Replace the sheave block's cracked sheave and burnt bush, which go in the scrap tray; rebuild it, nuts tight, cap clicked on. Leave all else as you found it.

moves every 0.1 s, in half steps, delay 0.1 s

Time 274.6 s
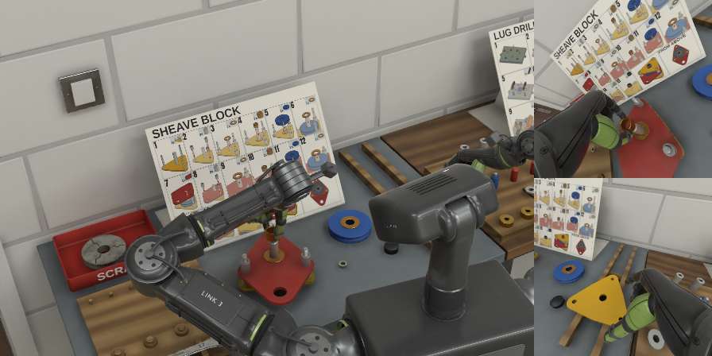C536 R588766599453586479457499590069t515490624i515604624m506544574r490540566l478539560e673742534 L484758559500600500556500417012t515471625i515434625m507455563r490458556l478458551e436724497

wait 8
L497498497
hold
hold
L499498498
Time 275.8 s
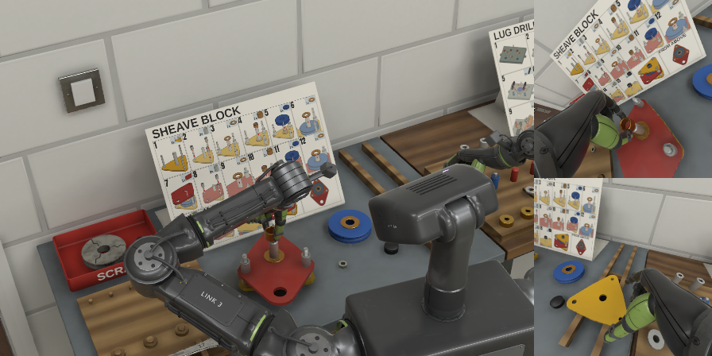C536 R588766599453586479457499590069t515490624i515604624m506544574r490540566l478539560e673742534 L484758559500600500556500417012t515471625i515434625m507455563r490458556l478458551e435725497

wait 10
L503502497
L505504496
L505508496
L501508496
L499510496
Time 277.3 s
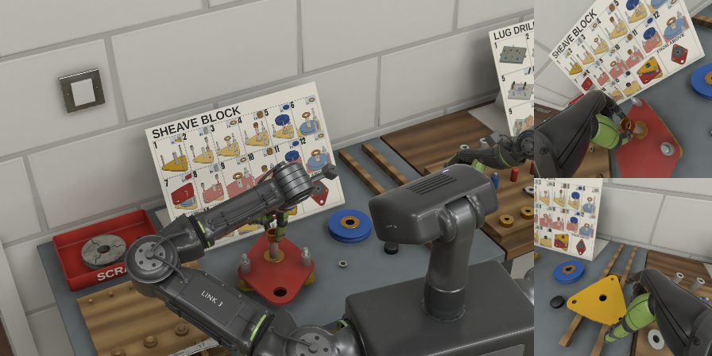C536 R588766599453586479457499590069t515490624i515604624m506544574r490540566l478539560e673742534 L485759559500600500556500417012t515471625i515434625m507455563r490458556l478458551e436725497

L499510498
L499510498
L499508498
L499510498
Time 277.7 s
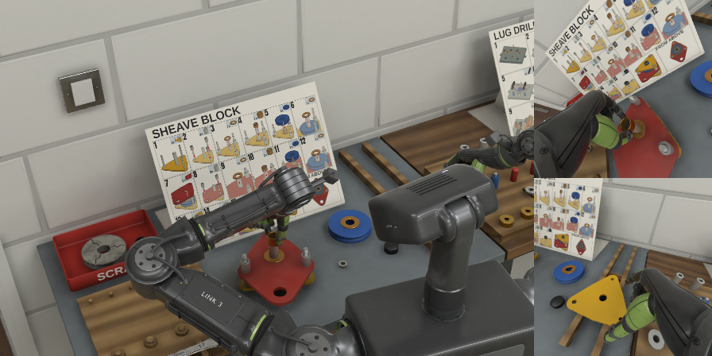C536 R588766599453586479457499590069t515490624i515604624m506544574r490540566l478539560e673742534 L485762559500600500556500417012t515471625i515434625m507455563r490458556l478458551e435726497

L499510498
L499510496
L499508496
L499508498
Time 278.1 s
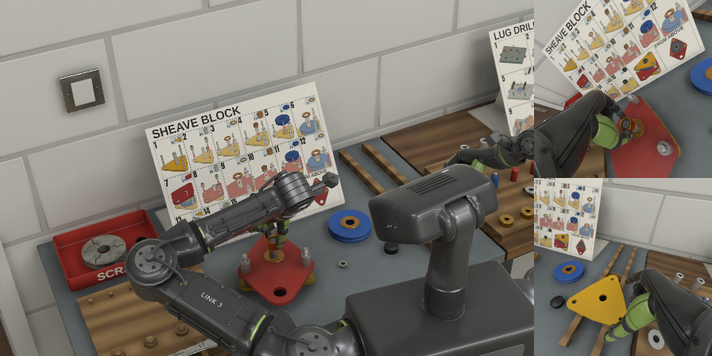C536 R588766599453586479457499590069t515490624i515604624m506544574r490540566l478539560e673742534 L485765559500600500556500417012t515471625i515434625m507455563r490458556l478458551e435728497

L499510498
L499510498
L499510498
L499510498
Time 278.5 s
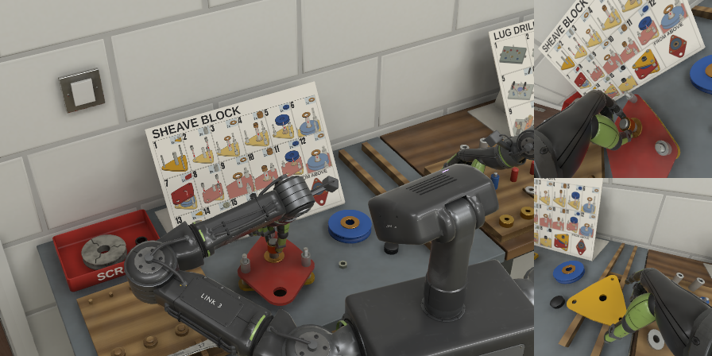C536 R588766599453586479457499590069t515490624i515604624m506544574r490540566l478539560e673742534 L485767559500600500556500417012t515471625i515434625m507455563r490458556l478458551e435729498

L499510498
L499510496
L501510496
L499506498
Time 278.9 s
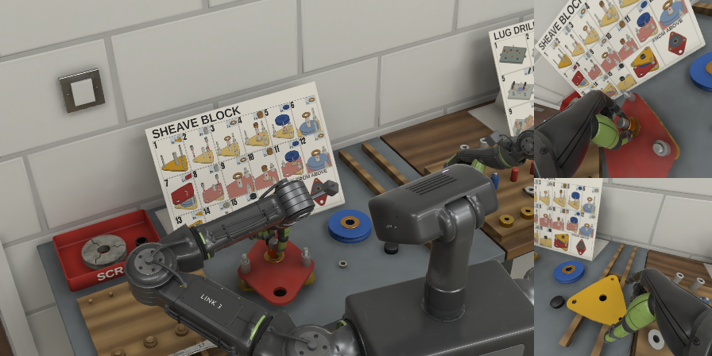C536 R588766599453586479457499590069t515490624i515604624m506544574r490540566l478539560e673742534 L485770559500600500556500417012t515471625i515434625m507455563r490458556l478458551e434730498

L499502498
hold
hold
hold
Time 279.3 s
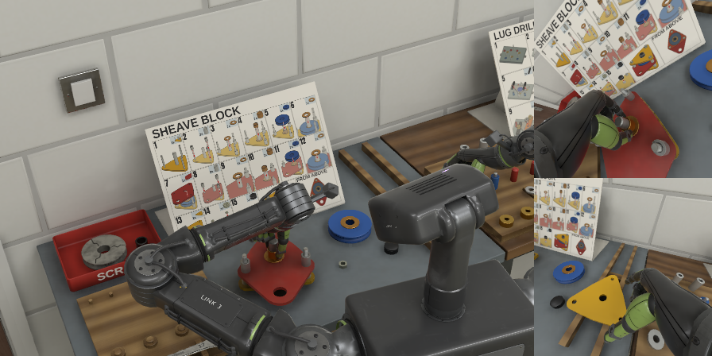C536 R588766599453586479457499590069t515490624i515604624m506544574r490540566l478539560e673742534 L485771559500600500556500417011t515471625i515434625m507455563r490458556l478458551e434731498

hold
Ri502501500m500500504
Rt500499499i504501500m499505522
Ri507502500m498528543
Rt500498499i507501500m499551544
Rt500498500i505501500m500555527
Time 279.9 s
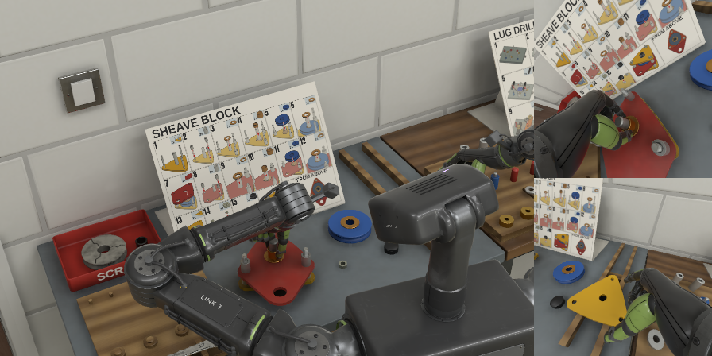C536 R588766599453586479457499590077t515489623i520605624m504557609r490540566l478539560e673742534 L485771559500600500556500417011t515471625i515434625m507455563r490458556l478458551e434731498

Rm502538508
hold
hold
hold
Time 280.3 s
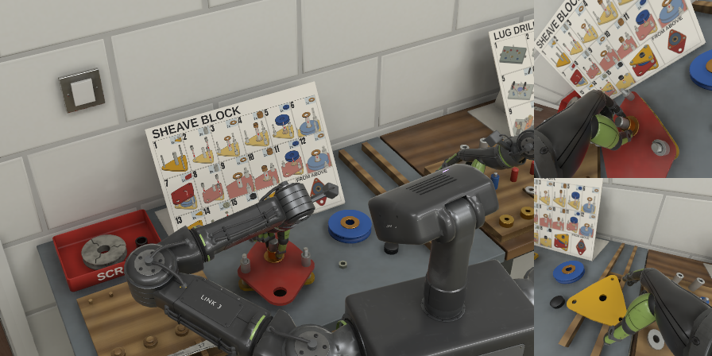C536 R588766599453586479457499590096t515488623i524606624m506606626r490540566l478539560e673742534 L485771559500600500556500417011t515471625i515434625m507455563r490458556l478458551e434731498

hold
Lt501493498i501507499r500499500
Lt500499500i500501500r500499500
L499498498t500502500i500498500r500501500
Lt500504500i500497500r500501500
Lt500510500i500492500m500501502r500501501l500501501
Lt500510500i500491500m500501505r500501504l500500503
Lt500506500i500496500m500502507l500501503
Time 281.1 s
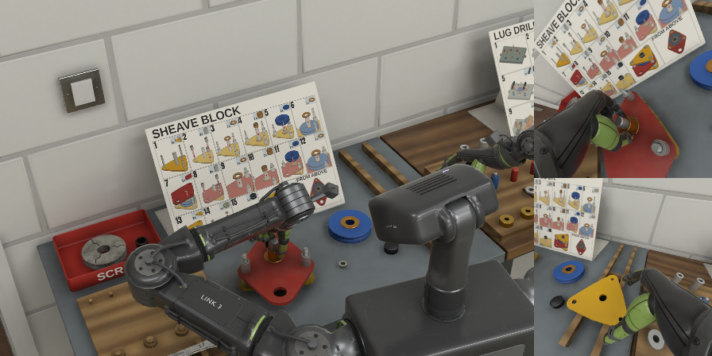C536 R588766599453586479457499590096t515488623i524606624m506606626r490540566l478539560e673742534 L485771559500600500556500417018t515476625i515429625m507455563r490458556l478459551e434731498

Lm499501507r500501506l501502506
Li500501500m499500506
Lr500500504l500500503
Lr500500502l500500502
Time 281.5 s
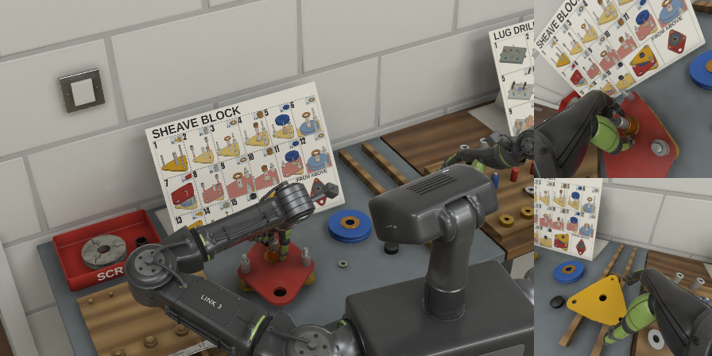C536 R588766599453586479457499590096t515488623i524606624m506606626r490540566l478539560e673742534 L485771559500600500556500417026t515482625i515425625m506457572r490460563l478461557e434731498

Lm500500501r500500502
L499494498m500500501
L499484498r500500501
L499476498
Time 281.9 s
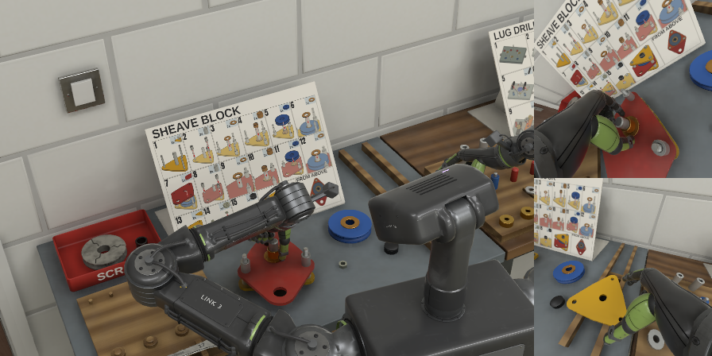C536 R588766599453586479457499590096t515488623i524606624m506606626r490540566l478539560e673742534 L485770559500600500556500417026t515482625i515425625m506457574r490460565l478461559e434731498

L499472496
R493498496502500499500 L499470496
R475498495503500495500 L499470498
R454498493503502491500 L499470498
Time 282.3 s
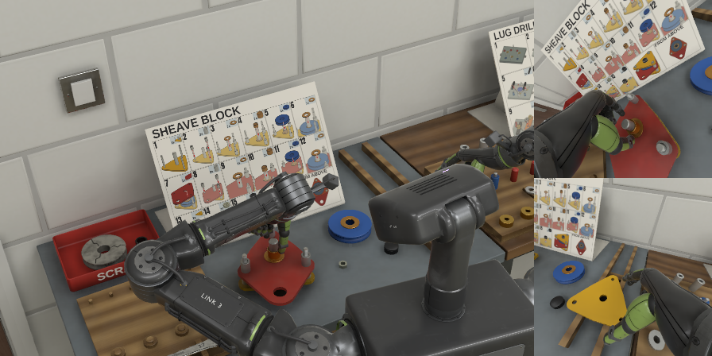C536 R586766599455587480457499590096t515488623i524606624m506606626r490540566l478539560e672742535 L485763559500600500556500417026t515482625i515425625m506457574r490460566l478461559e435728498

R428500491505504484500 L498470499e504482499
R410502488509504481500 L489474493e496482487
R400502487510504478500 L471482480503504495500
R397502485508506479500 L447488464505508490500
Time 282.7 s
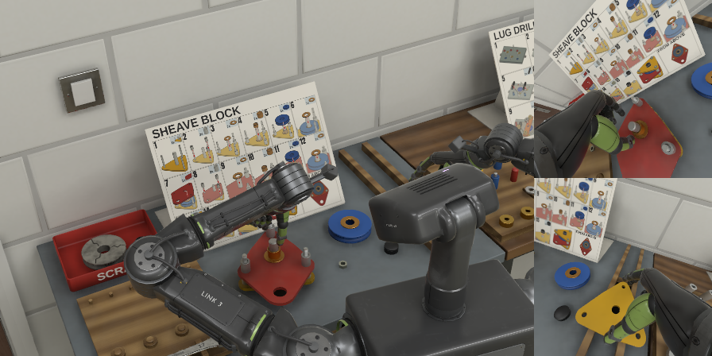C536 R572767598464592484459500591096t515488623i524606624m506606626r490540566l478539560e666740544 L484759558500600500556500417026t515482625i515425625m506457574r490460566l478461559e435725497

R395500484508506479500e405472571 L426488449507510488500
R395500486510504478500e396464563 L415486442508510485500
R396502488510504478500 L415486440508512485500
R400506487509506476500 L415488440508512485500
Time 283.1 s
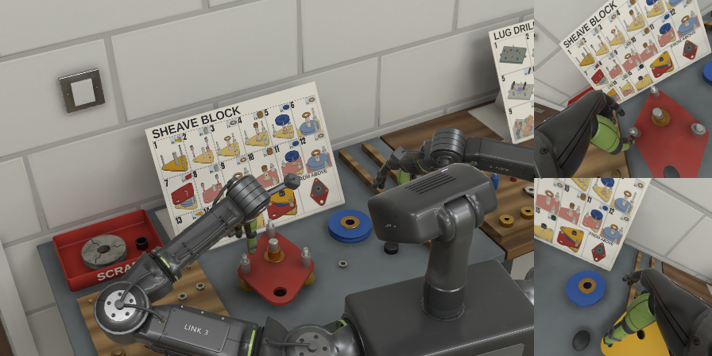C536 R550768596479597491463501593096t515488623i524606624m506606626r490540566l478539560e646735558 L468756548510599505550499413026t515482625i515425625m506457574r490460566l478461559e426731475

R402510488510506478500 L415484442508512485500
R417524488509504481500 L416486444508510485500
R443536492505504484500 L418486445508510485500
R472540496505504488500 L428486451507510488500
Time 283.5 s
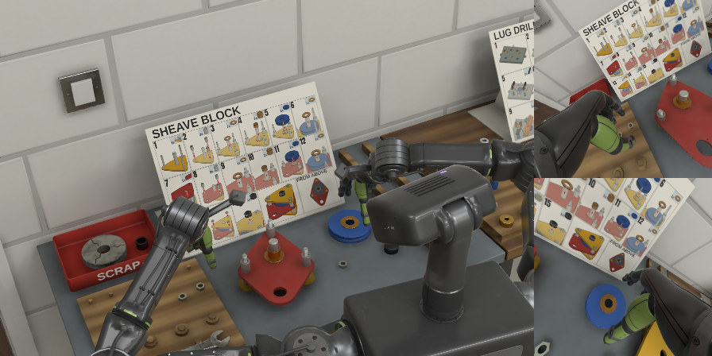C536 R530773594497600498467501594096t515488623i524606624m506606626r490540566l478539560e617730567 L448754534523597510541499409026t515482625i515425625m506457574r490460566l478461559e424741443

R491530499505502494500 L449488463505508490500
R499514498501500498500 L468492476503506495500
R504504499 L486494490501502498500
hold
